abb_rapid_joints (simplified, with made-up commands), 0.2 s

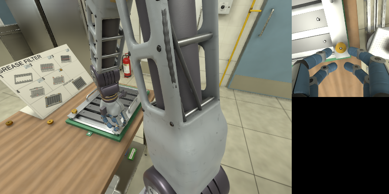R joints 11 13 137 1 30 156, 636 -69 76, -1 1 -100, -98 -21 0, 32, tips 17 -25 146, 18 24 146, -18 15 144, -18 -15 144. Torso joints 392. Base. Camera 277 126 535, 53 -58 -62, -74 -67 0
MoveAbsJ [11.5,13.2,137.4,0.8,29.8,155.7], v10, fine, tool0;
g_MoveTo 32.3;
Set_thumb [17.4,-24.7,146.0];
Set_index [18.4,23.6,146.4];
Set_middle [-18.4,15.2,144.0];
Set_ring [-18.4,-15.0,143.7];
Set_torso [391.6];
Set_base [0.0,0.0,0.0];

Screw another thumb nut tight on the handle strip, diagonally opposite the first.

MoveAbsJ [9.0,11.3,132.7,0.6,36.5,149.9], v200, fine, tool0;
g_MoveTo 33.2;
Set_thumb [18.4,-24.7,146.0];
Set_index [18.4,24.3,146.5];
Set_middle [-18.4,23.2,146.0];
Set_ring [-18.4,-23.0,145.7];
Set_base [0.0,0.1,0.0];
